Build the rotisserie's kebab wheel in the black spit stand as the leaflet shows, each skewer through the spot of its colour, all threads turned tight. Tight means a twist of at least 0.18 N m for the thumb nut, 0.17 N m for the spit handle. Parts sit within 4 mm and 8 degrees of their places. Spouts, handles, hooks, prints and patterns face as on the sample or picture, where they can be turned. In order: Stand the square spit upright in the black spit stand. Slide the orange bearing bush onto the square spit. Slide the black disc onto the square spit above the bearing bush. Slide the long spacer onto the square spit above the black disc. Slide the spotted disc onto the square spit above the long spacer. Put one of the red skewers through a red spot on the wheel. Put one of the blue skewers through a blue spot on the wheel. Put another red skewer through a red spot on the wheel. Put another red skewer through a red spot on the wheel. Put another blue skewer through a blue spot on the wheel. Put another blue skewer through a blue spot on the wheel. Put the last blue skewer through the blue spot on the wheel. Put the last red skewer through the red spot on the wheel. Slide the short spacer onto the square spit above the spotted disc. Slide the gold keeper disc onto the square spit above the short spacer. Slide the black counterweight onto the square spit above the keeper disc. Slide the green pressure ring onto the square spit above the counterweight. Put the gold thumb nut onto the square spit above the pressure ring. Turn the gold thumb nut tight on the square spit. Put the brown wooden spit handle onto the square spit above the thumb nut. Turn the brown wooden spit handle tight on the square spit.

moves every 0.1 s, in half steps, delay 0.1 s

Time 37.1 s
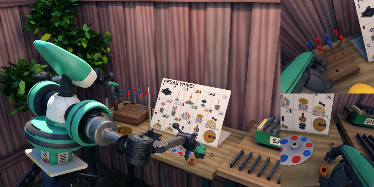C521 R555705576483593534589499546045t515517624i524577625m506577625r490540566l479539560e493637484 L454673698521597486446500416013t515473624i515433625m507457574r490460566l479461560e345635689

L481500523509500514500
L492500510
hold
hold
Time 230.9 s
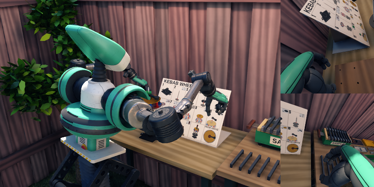C521 R577641564493598516592500539034t515522624i524571626m506571626r490540566l478539559e517608473 L494685730500600500401500513048t515485625i524423625m506422626r490460566l478461559e403621692

L490588576503490499500t500499500i500499500m500500499
L489586568502490501500i500499500m500499500
L494570549500492500500
L496554526
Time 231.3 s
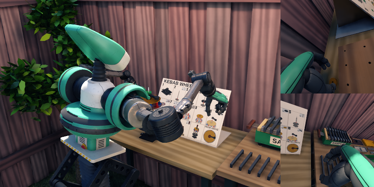C521 R577641564493598516592500539034t515522624i524571626m506571626r490540566l478539559e517608473 L491703745500600500400500506047t515484624i524423625m506422625r490460566l478461559e414631692

L500528511503498499500
hold
hold
hold
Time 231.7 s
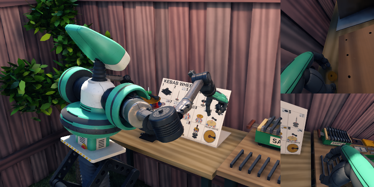C521 R577641564493598516592500539034t515522624i524571626m506571626r490540566l478539559e517608473 L491708747500600500400500505047t515484624i524423625m506422625r490460566l478461559e416633691

hold
hold
L500518500t500495500i500505500m500505500
L500532500
L501528498t500495500i500505500m500505500
